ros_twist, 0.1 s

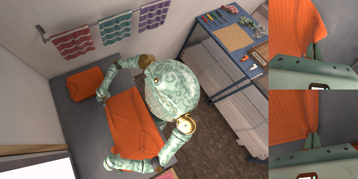R 468 -250 815, 9 0 -100, 100 1 9, 5. L 578 224 852, 3 0 -100, 100 0 3, 5. Base. Camera 401 187 1996, -18 -32 -93, -89 46 1

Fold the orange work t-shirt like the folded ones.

right_twist: {linear: {x: -0.032, y: -0.001, z: 0.031}, angular: {x: 0.00, y: -0.16, z: -0.08}}
right_gripper: {position: 0.006}
left_twist: {linear: {x: -0.079, y: 0.007, z: 0.088}, angular: {x: 0.00, y: -0.06, z: 0.00}}
left_gripper: {position: 0.007}
cmd_vel: {linear: {x: 0.000, y: 0.000}, angular: {z: 0.00}}
